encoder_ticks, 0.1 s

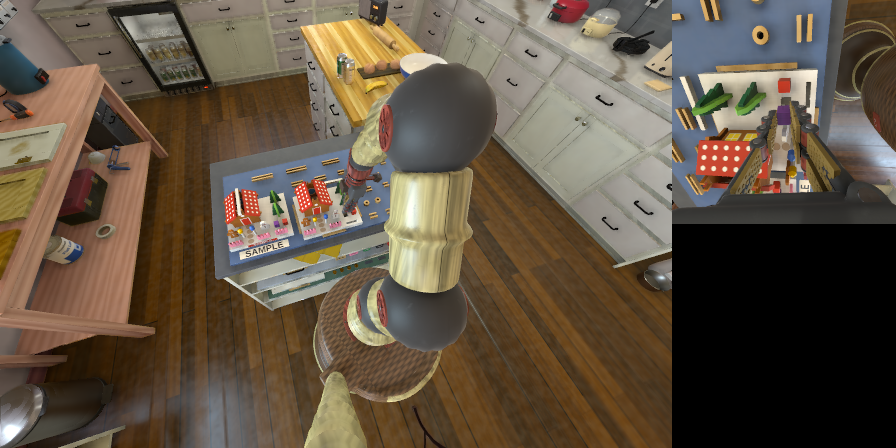R joints 33 -10 41 112 13 33 -113, 396 -197 102, 13 6 -99, -93 36 -10, 18. Torso joints 221. Base. Camera 25 150 836, 39 -31 -87, -62 -79 0
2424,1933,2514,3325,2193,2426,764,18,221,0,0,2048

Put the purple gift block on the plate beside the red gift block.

2426,1947,2535,3322,2212,2394,741,0,221,0,0,2048
